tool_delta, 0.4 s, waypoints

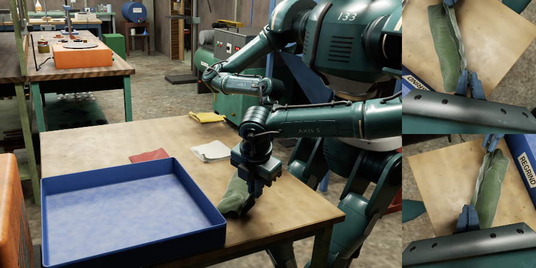R 188 450 933, -10 88 -47, -95 -22 -22, 2. L 138 450 768, 10 93 34, 72 17 -67, 9. Base. Camera 518, 1 37 93, 100 -2 0

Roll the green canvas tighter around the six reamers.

R494512496495509532502 L495488495503505468498 B500500500
